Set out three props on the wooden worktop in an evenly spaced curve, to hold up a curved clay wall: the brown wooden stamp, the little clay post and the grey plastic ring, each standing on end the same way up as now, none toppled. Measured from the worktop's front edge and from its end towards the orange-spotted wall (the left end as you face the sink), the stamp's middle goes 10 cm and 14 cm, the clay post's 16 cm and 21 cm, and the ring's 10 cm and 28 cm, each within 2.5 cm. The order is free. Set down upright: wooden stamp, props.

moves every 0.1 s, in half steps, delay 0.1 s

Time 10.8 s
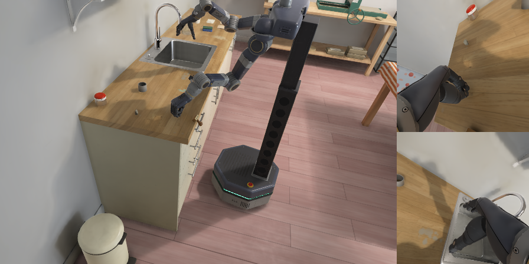C540 R490657679500600500409500541096t515488623i521606624m504606625r487607622l472604602e567643713 L487716545500600500597500525000t515459625i524449626m506449625r490460566l479461560e562691601

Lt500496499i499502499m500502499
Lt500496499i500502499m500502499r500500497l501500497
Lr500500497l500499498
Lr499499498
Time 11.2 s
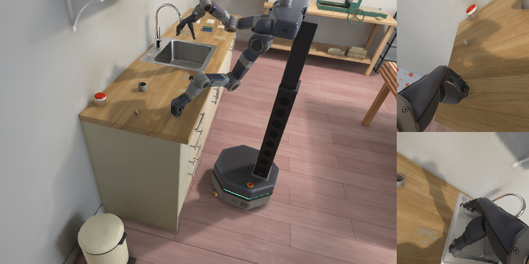C540 R491656679500600500409500541096t515488623i521606624m504606625r487607622l472604602e567643713 L487716545500600500597500525000t515459624i524450625m506450625r491460562l479460556e562691601

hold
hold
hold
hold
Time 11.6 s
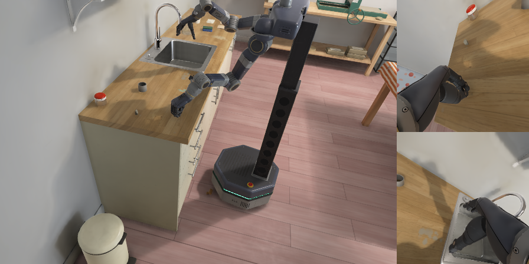C540 R491657679500600500409500541096t515488623i521606624m504606625r487607622l472604602e567643713 L487716545500600500597500525000t515459624i524450625m506450625r490459561l478460555e562691601

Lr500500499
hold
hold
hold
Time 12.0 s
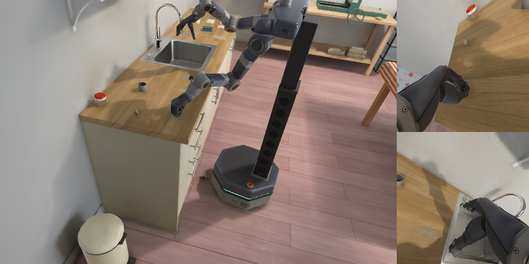C540 R491657679500600500409500541096t515488623i521606624m504606625r487607622l472604602e567643713 L487716545500600500597500525000t515459624i524450625m506450625r490459561l478460555e562691601

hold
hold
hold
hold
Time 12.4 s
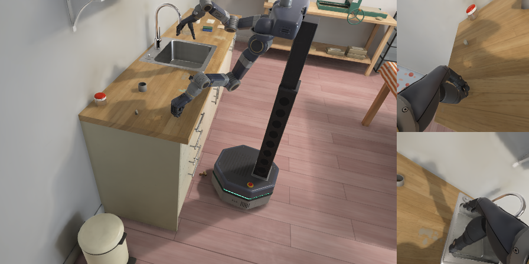C540 R491657679500600500409500541096t515488623i521606624m504606625r487607622l472604602e567643713 L487716545500600500597500525000t515459624i524450625m506450625r490459560l478460555e562691601

L502488501
L504472499
L504454499t500501499i500497500m500497500r500500501l501500501
L502442501t500510500i501489501m500488500r500501503l501501503
